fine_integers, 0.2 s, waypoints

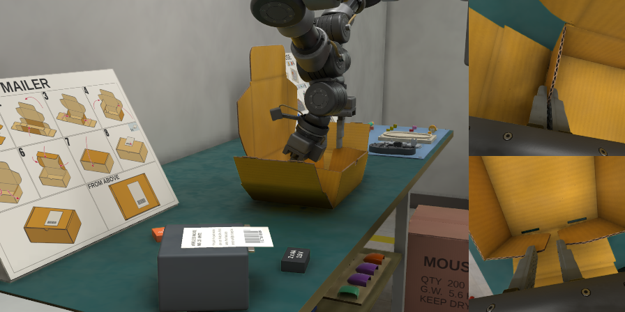R 452 -193 98, 0 0 -100, 100 -4 0, 29. L 491 57 52, 42 -1 -91, -3 -100 0, 3. Base. Camera 87 1289 379, 39 -90 -20, -92 -39 -1
45218,-19255,9761,-22600,-21793,74,2905,49146,5735,5157,30621,-494,6723,296,0,0,0

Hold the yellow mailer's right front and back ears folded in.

46410,-19375,8099,-22506,-21944,-59,2990,49221,5706,4838,30670,-598,6617,434,-5,0,1
